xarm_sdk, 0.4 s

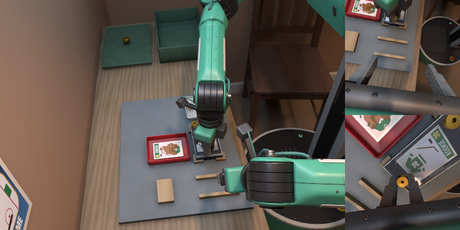R 524 236 850, 0 0 -100, -57 -82 0, 19. L 494 425 976, -3 -61 -79, -100 6 -1, 90. Camera 680 830 1603, -7 -71 -70, -99 15 -6
right.set_servo_cartesian([523.9, 236.4, 849.9, -180.0, 0.0, -34.5])
right.set_gripper_position(150)
left.set_servo_cartesian([494.3, 425.2, 976.4, -179.6, -37.5, -93.8])
left.set_gripper_position(695)

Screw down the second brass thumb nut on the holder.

right.set_servo_cartesian([523.9, 234.8, 848.9, -179.8, -0.2, -62.3])
right.set_gripper_position(0)
left.set_servo_cartesian([494.3, 425.0, 976.4, -179.6, -37.5, -93.8])
